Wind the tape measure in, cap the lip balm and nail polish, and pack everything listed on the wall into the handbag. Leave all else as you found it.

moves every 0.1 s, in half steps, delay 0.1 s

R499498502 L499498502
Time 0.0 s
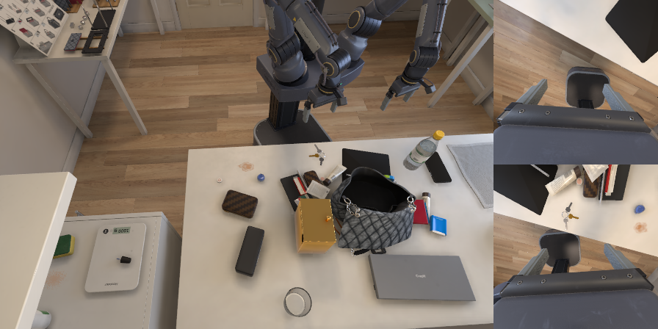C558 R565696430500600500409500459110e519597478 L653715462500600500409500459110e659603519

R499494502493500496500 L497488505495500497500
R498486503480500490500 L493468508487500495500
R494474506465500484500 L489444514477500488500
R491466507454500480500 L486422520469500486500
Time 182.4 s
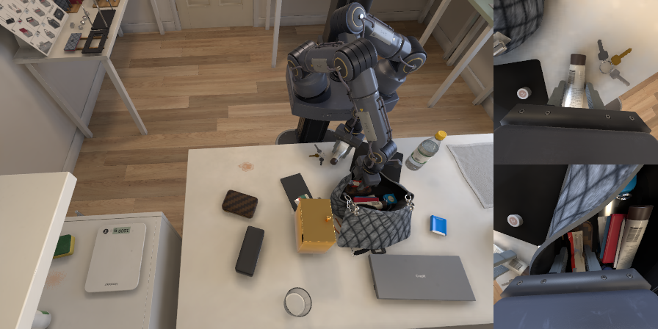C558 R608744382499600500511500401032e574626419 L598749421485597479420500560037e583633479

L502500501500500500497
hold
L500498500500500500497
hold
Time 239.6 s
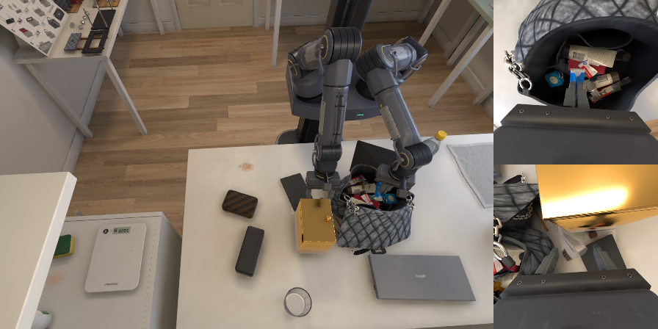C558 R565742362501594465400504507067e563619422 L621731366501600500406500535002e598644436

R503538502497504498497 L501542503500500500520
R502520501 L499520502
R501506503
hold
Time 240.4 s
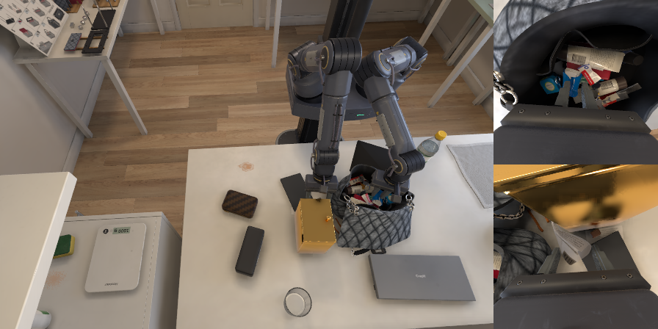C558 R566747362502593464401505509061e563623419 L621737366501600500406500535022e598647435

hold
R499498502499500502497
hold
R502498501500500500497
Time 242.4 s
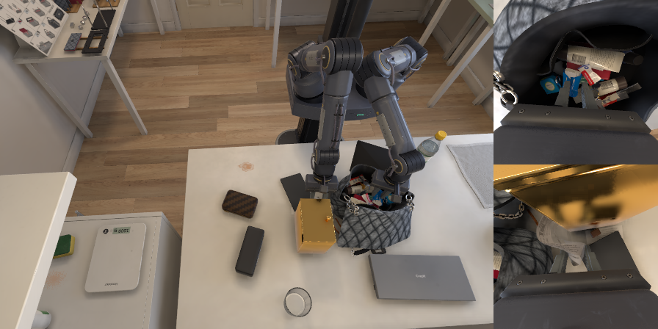C558 R565747362501593464401505509032e564623419 L621737366501600500406500535022e598647435

R502498501
R502498501500500500497
hold
R501498503500500500497
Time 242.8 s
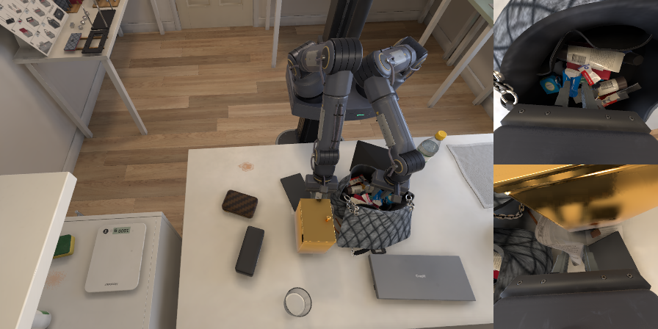C558 R566747362501593464401505509026e564623419 L621737366501600500406500535022e598647435

hold
R501498503500500500497
hold
R500498500500500500497
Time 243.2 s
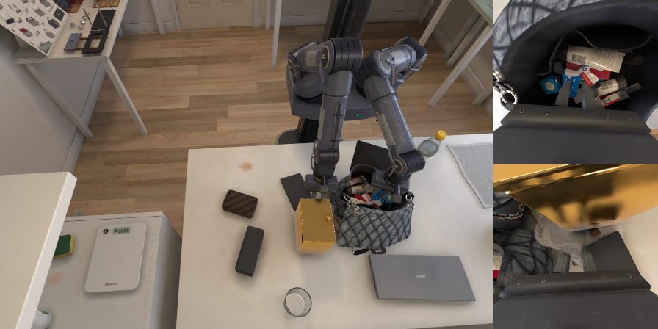C558 R566747362502593464401505509021e564623419 L621737366501600500406500535022e598647435

hold
R502498501499502502497
hold
R501500503500500500497
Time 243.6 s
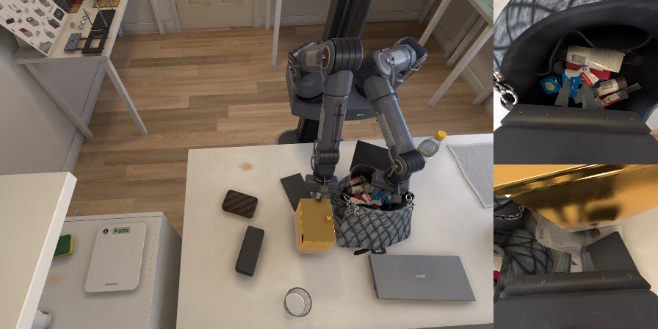C558 R566747362501593464401504509017e565623420 L621737366501600500406500535022e598647435

hold
R499498502500500500497
hold
R502498501500500500497
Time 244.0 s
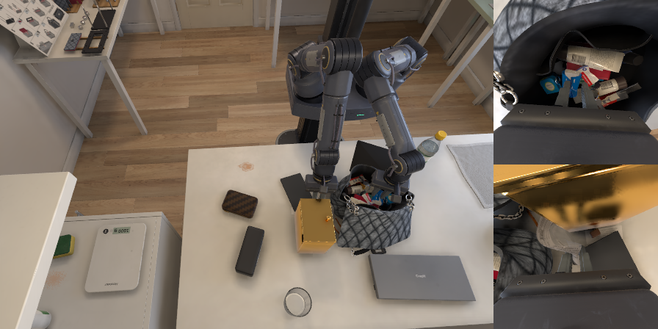C558 R565747362501593464401505509012e564623419 L621737366501600500406500535022e598647435

hold
R501498503500500500497
R501498503
R502498501500500500497
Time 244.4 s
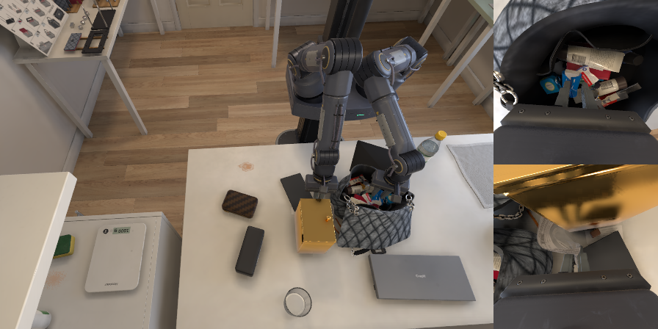C558 R566747362501593464401505509006e564623419 L621737366501600500406500535022e598647435

hold
hold
R500496504 L501496503
R501486517 L501480503
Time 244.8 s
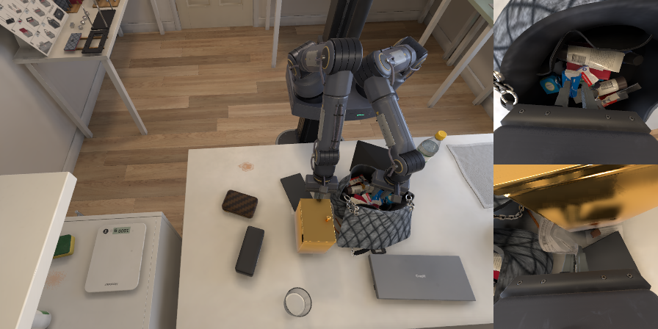C558 R566747362501593464401505509002e564623419 L621737367501600500406500535022e598647435

R503474530 L501458503
R505462531 L501438503
R502454527 L502428501
R502438515 L502436501
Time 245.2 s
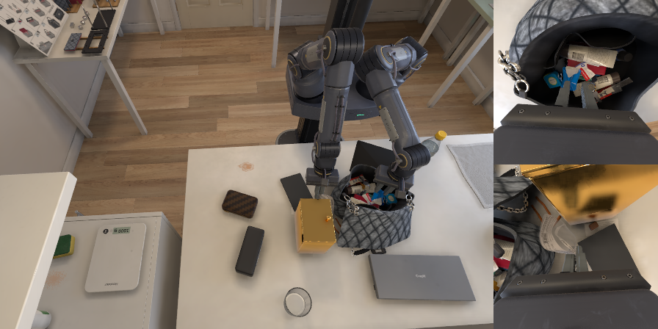C558 R566740367501593464401505509002e564616425 L621726367501600500406500535022e598642437

R500426507 L502454501
R503432502 L502476501
R502448501
R502472501
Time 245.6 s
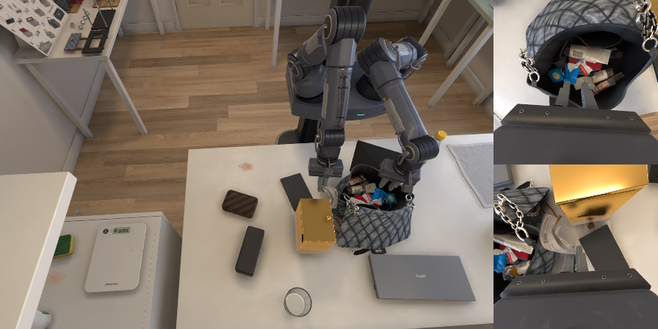C558 R566727368501593464401505509002e564608434 L621719366501600500406500535022e599639438

hold
L501500503
hold
hold
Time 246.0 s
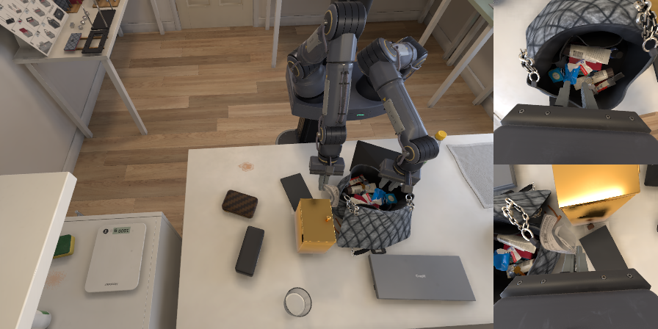C558 R566726368501593464401505509002e564608435 L621720366501600500406500535022e599639439

hold
hold
hold
hold
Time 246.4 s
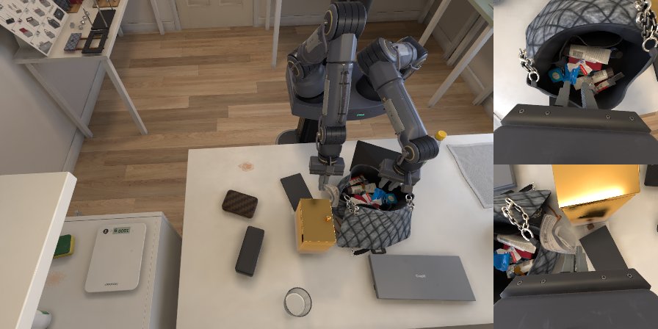C558 R566726368501593464401505509002e564608435 L621720366501600500406500535022e599639439

hold
hold
hold
hold
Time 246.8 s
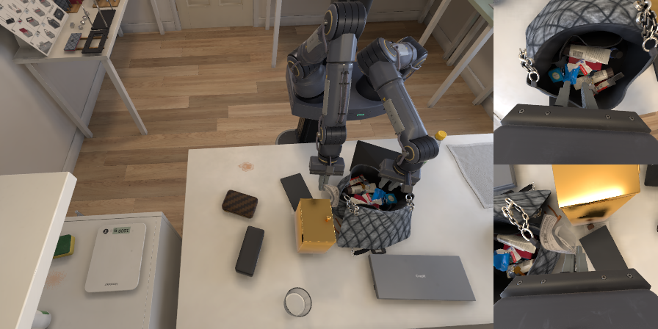C558 R566726368501593464401505509002e564608435 L621720366501600500406500535022e599639439

hold
hold
hold
hold
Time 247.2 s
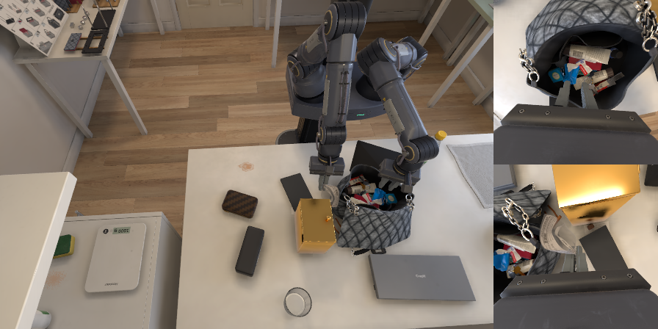C558 R566726368501593464401505509002e564608435 L621720366501600500406500535022e599639439

hold
hold
hold
hold
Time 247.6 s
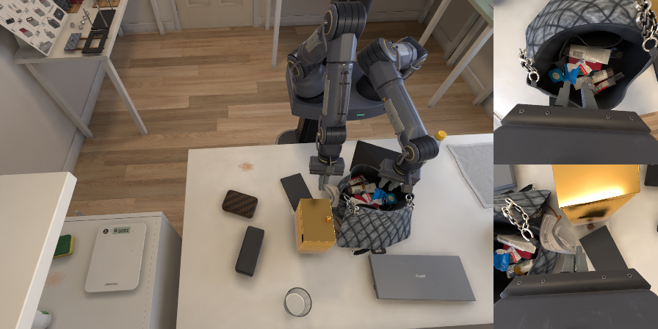C558 R566726368501593464401505509002e564608435 L621720366501600500406500535022e599639439

hold
hold
hold
hold
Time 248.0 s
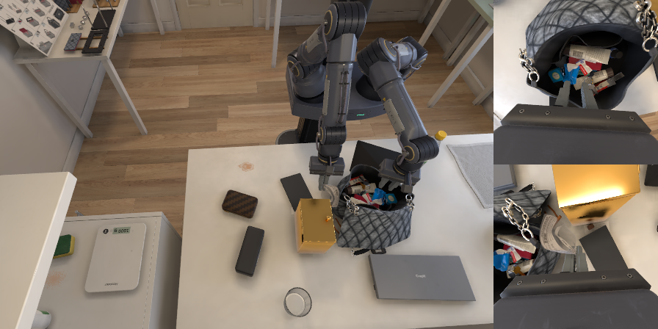C558 R566726368501593464401505509002e564608435 L621720366501600500406500535022e599639439

hold
hold
hold
hold
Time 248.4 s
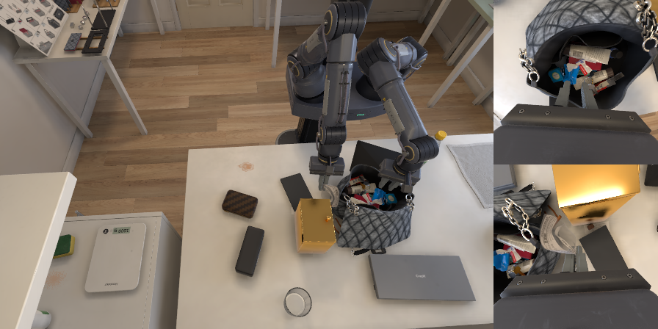C558 R566726368501593464401505509002e564608435 L621720366501600500406500535022e599639439

hold
hold
hold
hold
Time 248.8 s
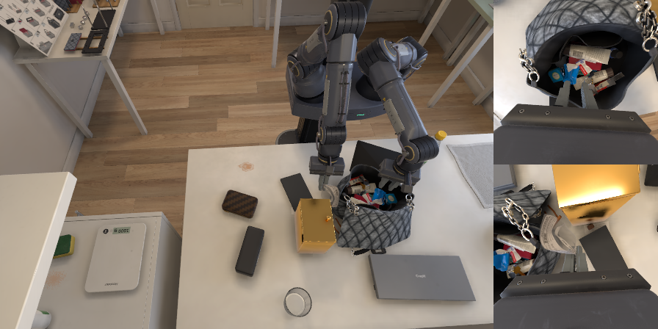C558 R566726368501593464401505509002e564608435 L621720366501600500406500535022e599639439

hold
hold
hold
hold
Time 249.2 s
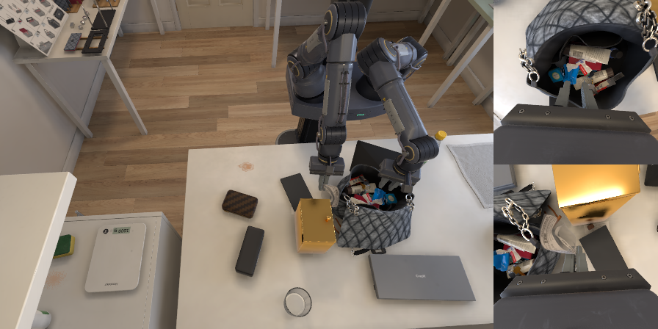C558 R566726368501593464401505509002e564608435 L621720366501600500406500535022e599639439

hold
hold
hold
hold
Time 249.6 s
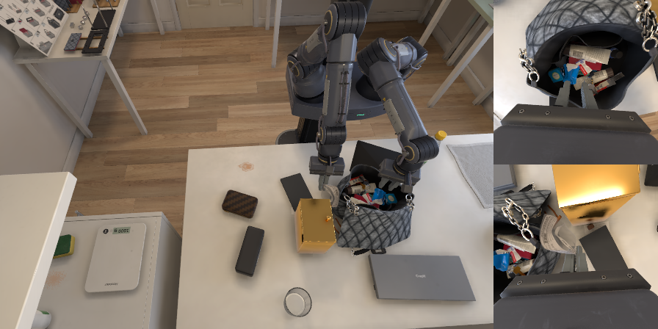C558 R566726368501593464401505509002e564608435 L621720366501600500406500535022e599639439

hold
hold
hold
hold
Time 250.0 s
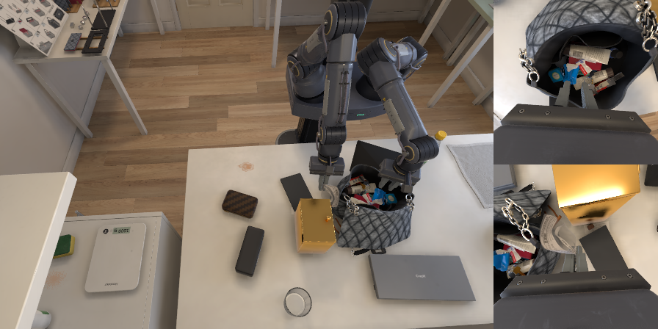C558 R566726368501593464401505509002e564608435 L621720366501600500406500535022e599639439

hold
hold
hold
hold
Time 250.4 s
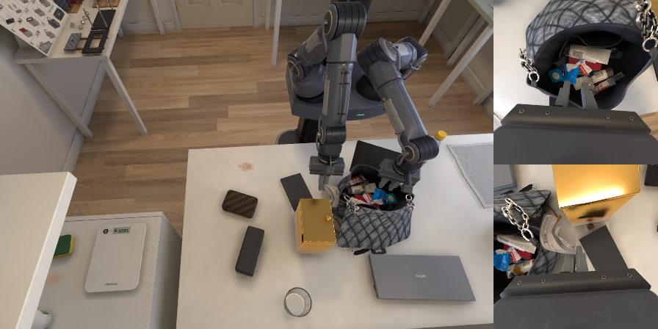C558 R566726368501593464401505509002e564608435 L621720366501600500406500535022e599639439

hold
hold
hold
hold
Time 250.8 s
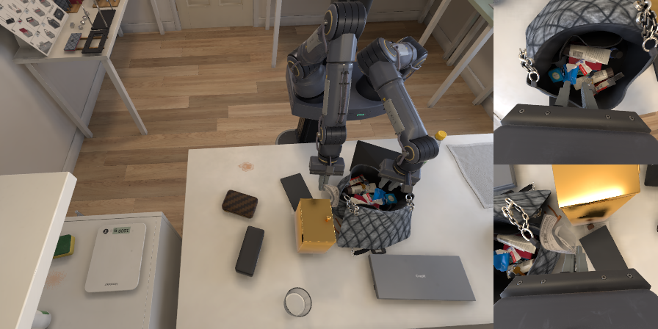C558 R566726368501593464401505509002e564608435 L621720366501600500406500535022e599639439

hold
hold
hold
hold
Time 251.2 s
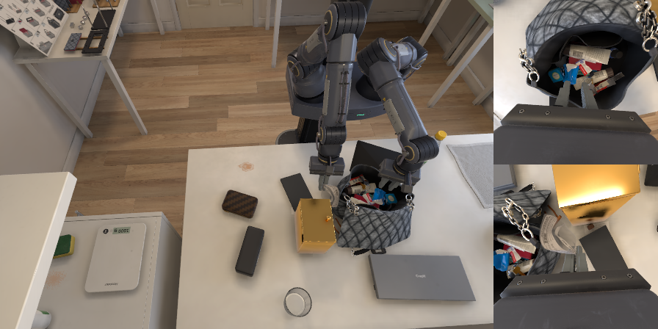C558 R566726368501593464401505509002e564608435 L621720366501600500406500535022e599639439

hold
hold
hold
hold
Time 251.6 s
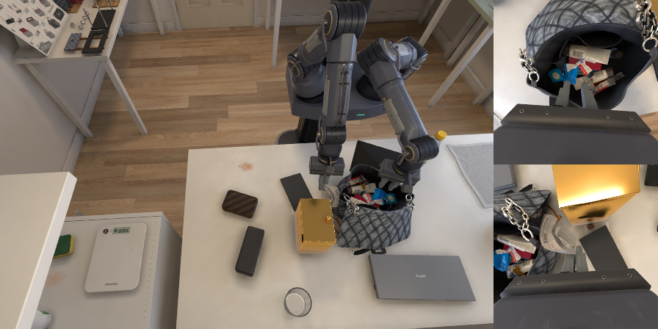C558 R566726368501593464401505509002e564608435 L621720366501600500406500535022e599639439

hold
hold
hold
hold
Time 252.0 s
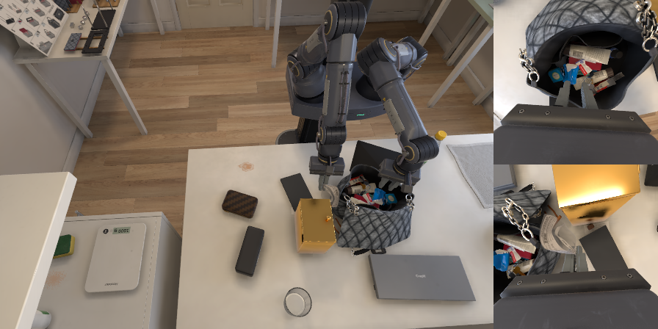C558 R566726368501593464401505509002e564608435 L621720366501600500406500535022e599639439

hold
hold
hold
hold
